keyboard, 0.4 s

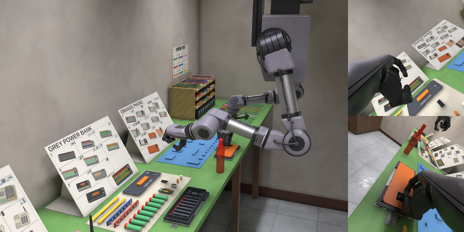R 276 742 1832, 0 100 0, -54 0 -84, 0, tips 16 40 108, 21 50 109, 5 43 68, -11 41 61, -27 39 55. L -26 555 1387, -39 87 31, 68 50 -53, 10, tips 16 -29 108, 22 -64 110, 5 -43 74, -11 -40 66, -27 -37 59. Base. Camera 758, -1 30 96, 100 2 0

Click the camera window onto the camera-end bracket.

R> f9 thumb 1 9 -4 index -1 -8 -5 middle 0 1 -1 ring 0 0 -2 little 0 0 -1
